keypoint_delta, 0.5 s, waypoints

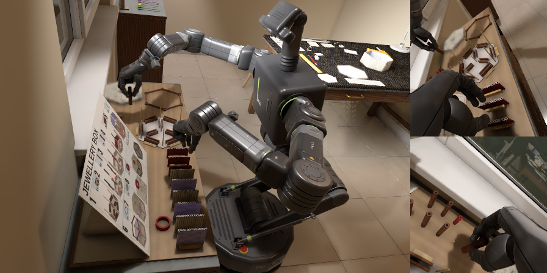R -208 620 1030, -1 100 -1, -98 -1 -18, 7, tips 15 35 124, 23 57 125, 6 57 125, -10 41 61, -22 40 55. L 36 638 766, 0 100 0, 42 0 -91, 20, tips 15 -29 124, 23 -64 125, 6 -64 125, -10 -40 66, -22 -40 60. Base. Camera 775, 9 61 79, 99 -14 0

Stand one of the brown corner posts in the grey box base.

R615494559494501499508501502t500505499i500498499m500497499r500500500l500500500 L500500501498499503502499495t500500500i500500500m500500500r500500500l500500500 B500500500
